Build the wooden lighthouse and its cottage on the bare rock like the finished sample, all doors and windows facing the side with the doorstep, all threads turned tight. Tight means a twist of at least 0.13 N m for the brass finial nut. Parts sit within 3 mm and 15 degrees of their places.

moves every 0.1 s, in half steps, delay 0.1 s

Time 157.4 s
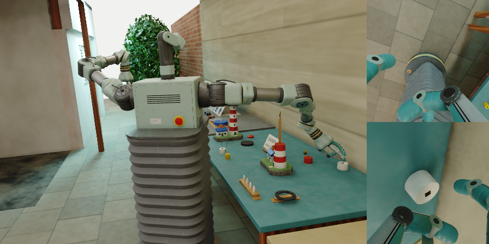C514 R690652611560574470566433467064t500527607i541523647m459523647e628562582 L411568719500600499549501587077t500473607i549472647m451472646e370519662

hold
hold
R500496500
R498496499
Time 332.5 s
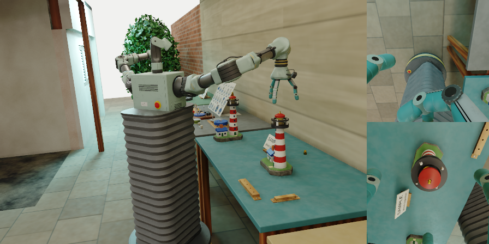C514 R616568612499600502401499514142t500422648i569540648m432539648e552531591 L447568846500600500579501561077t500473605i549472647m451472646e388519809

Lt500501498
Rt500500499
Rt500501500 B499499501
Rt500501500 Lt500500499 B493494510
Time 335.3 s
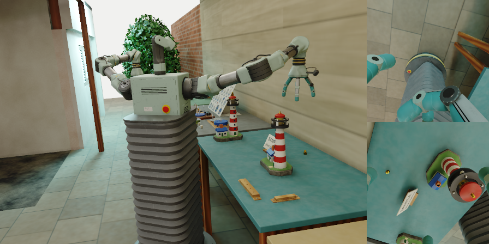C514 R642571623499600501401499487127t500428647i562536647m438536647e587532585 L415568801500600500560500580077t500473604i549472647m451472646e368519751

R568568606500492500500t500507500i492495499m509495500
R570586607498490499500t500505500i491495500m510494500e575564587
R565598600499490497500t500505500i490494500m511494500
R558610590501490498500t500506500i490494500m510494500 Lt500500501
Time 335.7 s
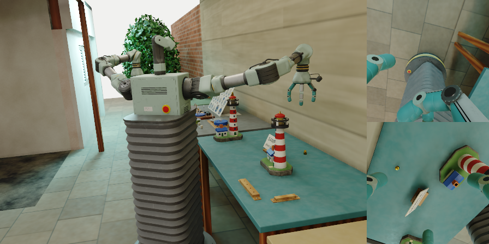C514 R654585642498600500402499481105t500436647i552530647m450529647e600541600 L416568802500600499560501580076t500474603i549472647m451472646e368519751

R551618580501490498500t500507500i490494500m510494500
R543628570501492498500t500508500i490494500m510494500 Lt500500502
R537636563500490496500t500509500i490494500m510494500
R532642556502492496500t500509500i490494500m510494500 Lt500499502
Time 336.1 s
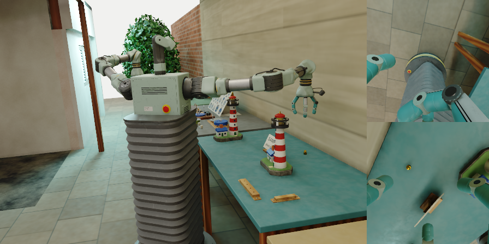C514 R663607655499600500403499476081t500445647i540523647m461522647e607550613 L416568801500600499560501580076t500474605i549472647m451472646e368519750

R530644551501490498500t500509500i489494500m510494500
R527644547501492498500t500511500i489494500m511494500 Lt500500498
R527642543501492498500t500512500i489494500m511494500
R519628531t500512500i490494500m509495500
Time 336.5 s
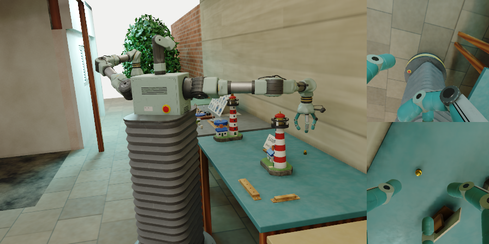C514 R668633664499600500405499470053t500458647i528516647m474515647e611560626 L416568801500600499560501580076t500474605i549472647m451472646e368519750

R510608518499496497500t500512500i495497500m505497500
R502568505t500512500i496498500m503498500
Rt500501499i497499499m503498499
R496504498501500498500t500503498i492496497m507496497
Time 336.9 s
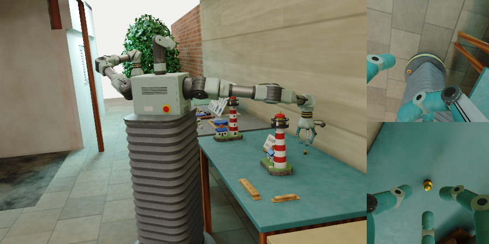C514 R670648667500600500405499469036t500471647i522513647m479512647e611568634 L416568801500600499560501580076t500474604i549472647m451472646e368519750

Rt500503500i499500500m501500500 Lt500500501
Rt500505500i497498499m503498499
Rt500507499i495497498m505497498 Lt500500502
R498500499t500502501i502501501m497501501 Lt500500502
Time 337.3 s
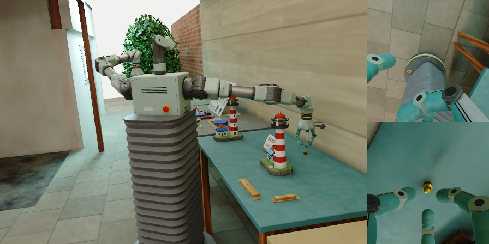C514 R670648667500600500405500469029t500474646i518511646m483510646e611568633 L415568801500600499560501580076t500474605i549472647m451472646e368519750

R496522500t500501500i501500500m499501500
R494548499t500499501i505503502m495503502 Lt500500498
R494564499 Lt500500497
R496562500i502501501
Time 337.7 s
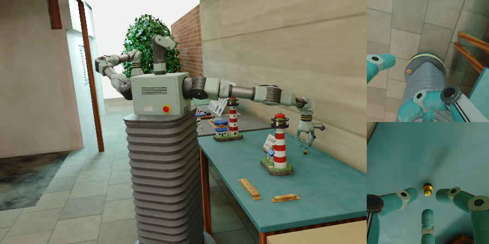C514 R669655667500600500405500469030t500476646i520511646m481511646e611572636 L416568801500600499560501580076t500474604i549472647m451472646e368519750

R498540499
R496518498
Lt500500501
hold
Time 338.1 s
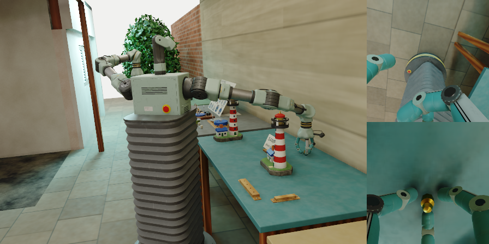C514 R669661667500600500405500469031t500476646i520512646m480512646e610575639 L416568801500600499560501580076t500474604i549472647m451472646e368519750

Lt500500501
Rt500503500i497499500m503498500 Lt500500501
Rt500505500i496498500m504498500 Lt500500502
Ri496498500m504498500 Lt500500502
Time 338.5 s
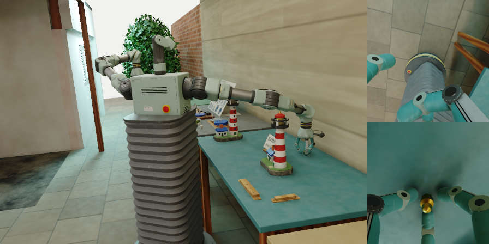C514 R669661667500600500405500469027t500478646i518511646m482511647e610575639 L416568801500600499560501580076t500474605i549472647m451472646e368519750

Rt500505500i496498500m504498500
Rt500505500i496498500m504497500 Lt500500498
Rt500505500i496498500m504497500 Lt500500497
Rt500505500i496498500m504497500
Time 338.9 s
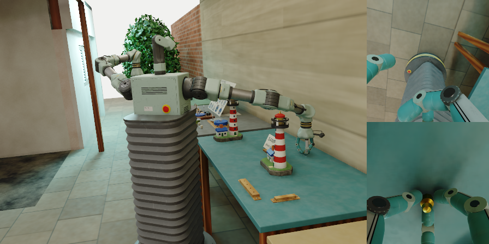C514 R669661667500600500405500469016t500484647i514508647m486508647e610575639 L416568801500600499560501580076t500474605i549472647m451472646e368519750

Rt500503500i496497500m504497500
Rt500502499i497498499m503498499
Rt500506496i492495495m508495495
Rt500510495i487493492m513493492 Lt500500501
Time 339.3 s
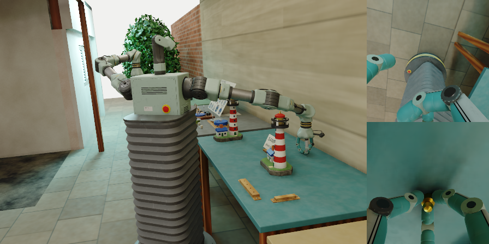C514 R669661667500600500405500469013t500486646i513507646m487507647e610575639 L415568801500600499560501580076t500474604i549472647m451472646e368519750

Rt500511495i487493492m514492492
R498494499m513493493 Lt500500502
R498470499t500510495 Lt500500502
R496438500 Lt500500502
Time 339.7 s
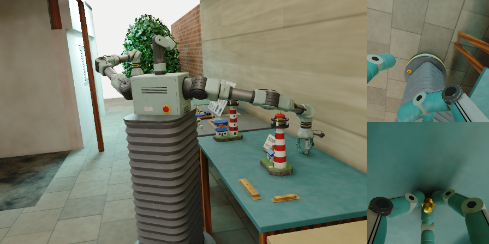C514 R669660667500600500405500469012t500486646i512507646m488507646e610575638 L416568801500600499560501580076t500474606i549472647m451472646e368519750

R487398509
R475372522 Lt500500498
R454368543 Lt500500497
R436376563
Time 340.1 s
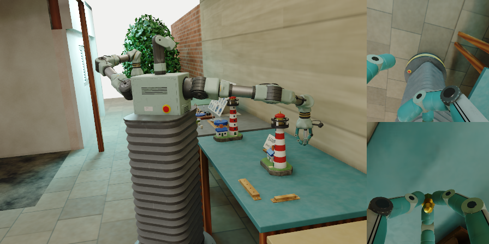C514 R665638672500600500405500469012t500486646i512507646m488507646e611564630 L416568801500600499560501580076t500474604i549472647m451472646e368519750

R422388579
R419392586
R418396588 Lt500500501
R416398587501498503500
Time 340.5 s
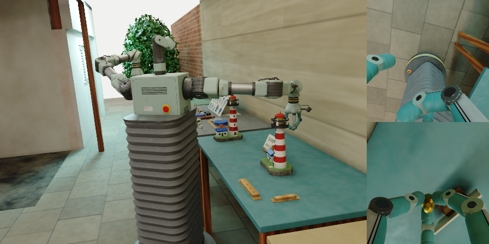C514 R651620687501600500405501469012t500486646i512507646m488507646e611559628 L416568801500600499560501580076t500473604i549472647m451472646e368519750

R415400586 Lt500500501
R414402588 Lt500500501
R412406592500498500500 Lt500500502
R409410595i488492492 Lt500500502
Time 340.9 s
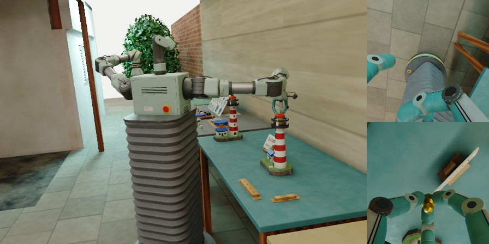C514 R638605701500600501405500468012t500486646i512507646m488507646e612558636 L416568801500600499560501580077t500473606i549472647m451472646e368519750

R408416597
R404422599e502470597 Lt500500498e505502504
R403430603e495458603 Lt500500497
R401434602e490444605
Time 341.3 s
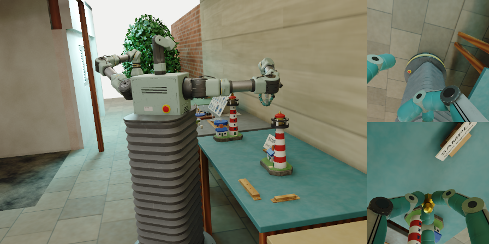C514 R620590721500600500405500467012t500486646i512507646m488507646e613553651 L416568801500600499560501580077t500473604i549472647m451472646e368519750

R400440604e483446611
R399444606500498500500
R397448607e467454617
R397450607 Lt500500501
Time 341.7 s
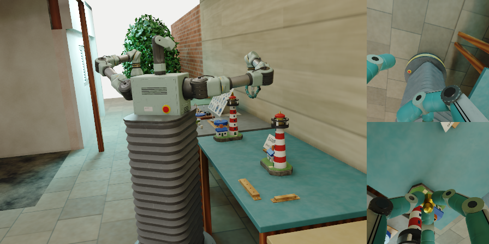C514 R604582737500600500406500467012t500486646i512507646m488507646e609544670 L415568801500600499560501580077t500473604i549472647m451472646e368520750

R397450607
R398450608 Lt500500502
R398452608501498503500 Lt500500502
R399452606i488492493m513494492e417452614 L499498497t500500502
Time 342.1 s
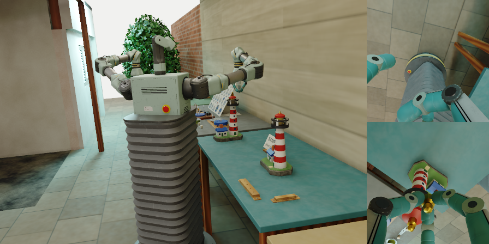C514 R586574757500600500406500466012t500486646i512507646m488507646e599537690 L415568801500600499560501580077t500473606i549472647m451472646e368520750

R404454599
R415458586 Lt500500498
R441470557 Lt500500497
R471484526
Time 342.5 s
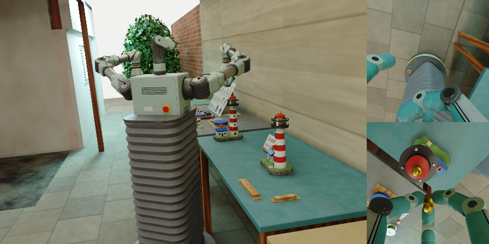C514 R570567773500600499406499466012t500486646i513507646m489507645e585529706 L415568802500600499560501580077t500473604i549472647m451472646e368520750

hold
hold
Lt500500501
Ri487494493m511493494
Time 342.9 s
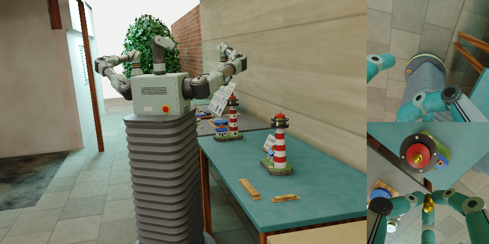C514 R570566773499600500406499466012t500486646i513507646m489507645e584529707 L415568801500600499560501580077t500473604i549472647m451472646e368520750

Lt500500501
Lt500500501
R502500496 Lt500500502
Lt500500502
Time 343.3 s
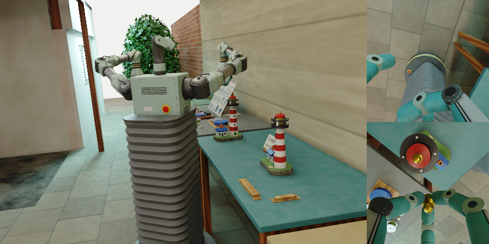C514 R570566774499600500406500466012t500487646i513507646m488507646e584529707 L415568802500600499560501580077t500473606i549472647m451472646e368520750

hold
Lt500500498
Lt500501497
hold
B499499498
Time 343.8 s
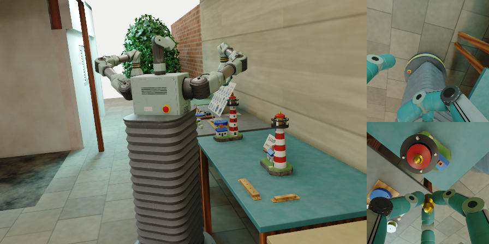C514 R570567774499600500406500466012t500487646i513507646m488507646e584529707 L415568802500600499560501580076t500474604i549472647m451472646e368520750

B496497491
B492495479
B487492467
Lt500499501 B482488456
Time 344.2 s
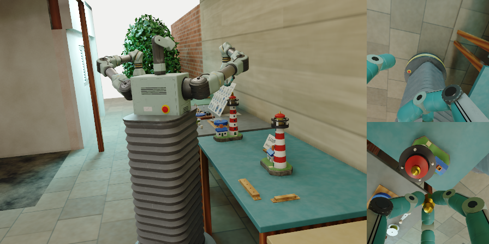C514 R577567765500600500404500471012t500487646i513507646m488507646e588529696 L424568801500600499565501576076t500474604i549472647m451472646e374520752

Lt500499502 B477485447
B473484438
B470483431
Lt500500498 B468481425
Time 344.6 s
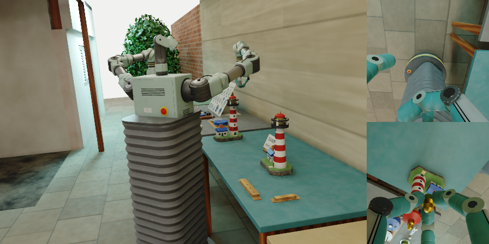C514 R597567730499600500401499488012t500487646i513507646m488507646e595529662 L453568793500600499577501564077t500473606i549472647m451472646e394520754

Lt500501497 B467480422
B466480420
B466481419
B467481421
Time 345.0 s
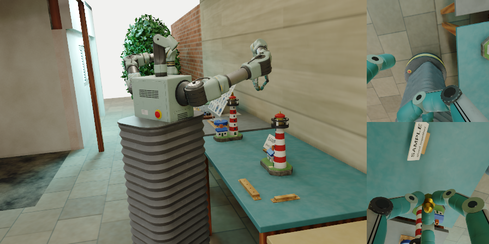C514 R613567682499600500401499512012t500487646i513507646m488507646e595529616 L487568776499600499590501544076t500474603i549472647m451472646e421520752

Lt500500501 B468481425
B470482430
B473484437
Lt500499501 B477486445
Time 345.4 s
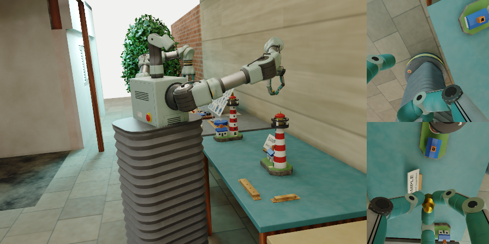C514 R617567631500600501406499534012t500487646i513507646m488507646e586529576 L516568752499600500597501522076t500474604i549472647m451472646e444520745

R497498503498500499500 Lt500499502 B482489455
B486491466
B491494478
Lt500501498 B496497490
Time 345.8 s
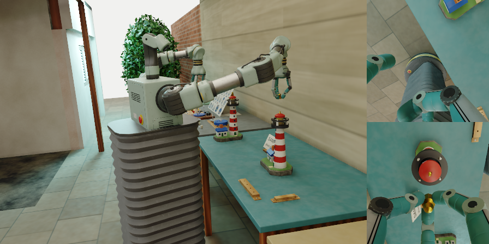C514 R616567613500600500409500542012t500487646i513507646m488507646e578529557 L525568742499600500599501514077t500473606i549472647m451472646e456520739

Ri487493493m512494494
hold
Lt500500499
hold
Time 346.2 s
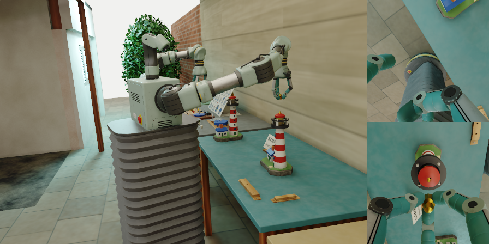C514 R616567613500600499409500542012t500487646i513507646m488507646e578529556 L526568742499600499599501514076t500474603i549472647m451472646e456520739

hold
Lt500500501
Lt500500502
hold
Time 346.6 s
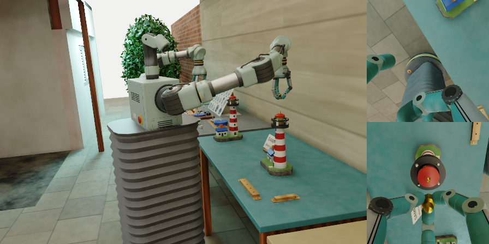C514 R616567612500600500409500542012t500487646i513507646m488507646e578529556 L525568742500600500599500514076t500474604i549472647m451472646e456520739

Lt500500502
Lt500500502
hold
Lt500500498
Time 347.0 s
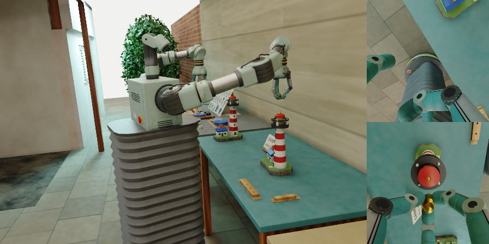C514 R616567613500600500409500542012t500487646i513507646m488507646e578529556 L526568742499600500599501514076t500474607i549472647m451472646e456520739

R497506497 Lt500500497
R495528498
R494552500
R496568500
R496564500
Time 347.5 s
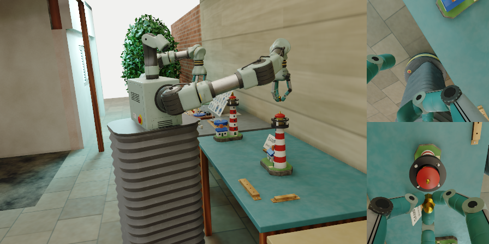C514 R615572613500600500409500542012t500487646i513507646m488507646e579534555 L526568742500600500599501514076t500474604i549472647m451472646e456520739

R497540497 Lt500500501
hold
R497500497502500499500 Lt500500502
Lt500500502
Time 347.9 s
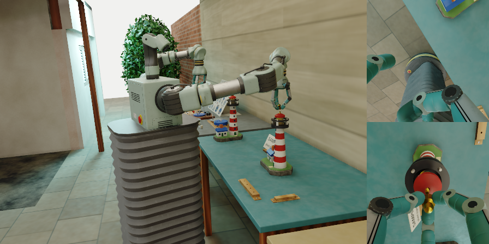C514 R615579613500600500409500542012t500487646i513507646m488507646e580538553 L526568742499600500599501514076t500474605i549472647m451472646e456520739

Lt500500502
R499500496
R502502493504500500500 Lt500500498
R502506489507500502500 Lt500500497
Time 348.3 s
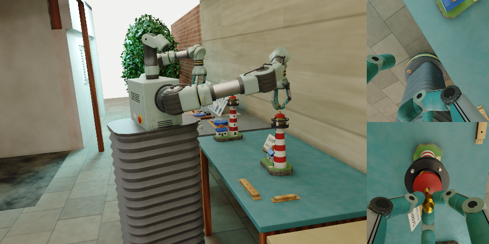C514 R615580613500600501409500542012t500487646i513507646m488507646e580539553 L526568742500600500599501514076t500474606i549472647m451472646e456520739

R502506489507500502500
R500508489
R498510494
R497512497502500499500
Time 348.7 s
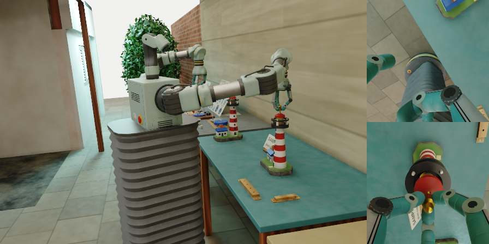C514 R616582611499600504409498542012t500487646i513507646m488507646e580541550 L526568742499600500599501514076t500474604i549472647m451472646e456520739

R497512499 Lt500500501
R497510497
R499504496 Lt500500502
Lt500500502
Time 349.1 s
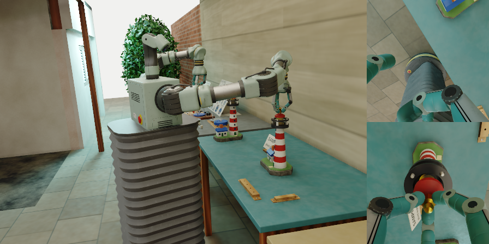C514 R616584612500600504409498542012t500487646i512508646m488507646e581542550 L526568742499600500599501514076t500474605i549472647m451472646e456520739

Lt500500502
Rt501509496m513493493
R497498497500502500500 Lt500500498
R497498497500528500500t501508496i488493494m512494493 Lt500500497
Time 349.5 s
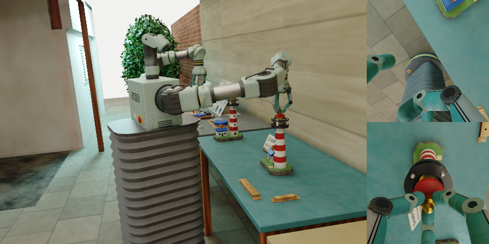C514 R616584612500600504409498542012t500487646i512508646m488507646e581542550 L526568742500600500599501514076t500474606i549472647m451472646e456520739

R497498497500568500500t501508496i489494494m511494494
R496500495501600502500t501508496
R496500495501614502500t501508496
R496500495501618502500t501507496e504510509
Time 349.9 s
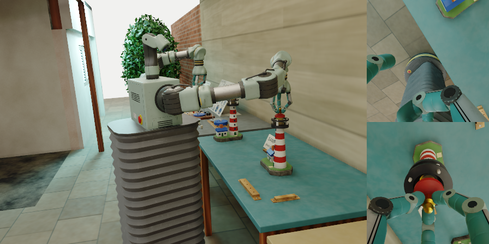C514 R616584612501600504433498575012t500487646i513507646m488507646e581545550 L526568742499600500599501514076t500474604i549472647m451472646e456520739

R496500495500620500500t501507496 Lt500500501
R496498495500620500500e501496508
R497500497500620500500e499492509 Lt500500502
R497498497501618502500t501506497i490494495m510494494 Lt500500502
